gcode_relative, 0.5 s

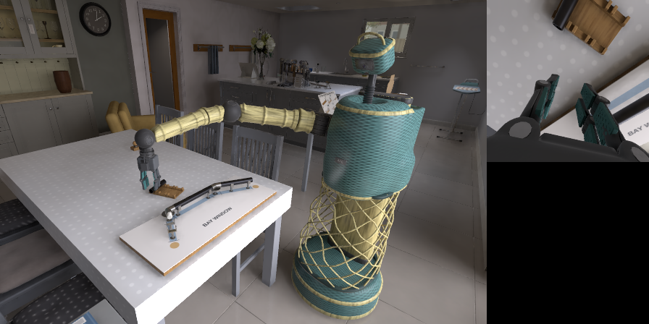R 968 -515 867, 0 1 -100, -72 69 0, 42. Base. Camera 1344 608 1483, -59 -70 -40, -77 64 2

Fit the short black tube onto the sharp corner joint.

G91 G1 X-25.8 Y-100.5 Z-23.8 A0.4 B0.0 C-13.9 S42.4
